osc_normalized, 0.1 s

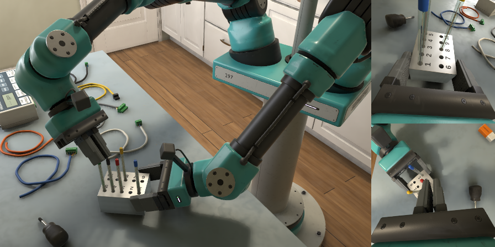R 824 -13 150, -2 69 -72, 100 3 0, 5. L 763 30 43, 54 -79 -31, -83 -56 0, 75. Camera 1120 451 606, -62 -52 -59, -64 77 0

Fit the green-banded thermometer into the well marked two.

[0.000, 0.000, 0.025, 0.000, 0.000, 0.000, 1.00, 0.000, 0.000, 0.000, 0.000, 0.000, 0.000, -0.38]
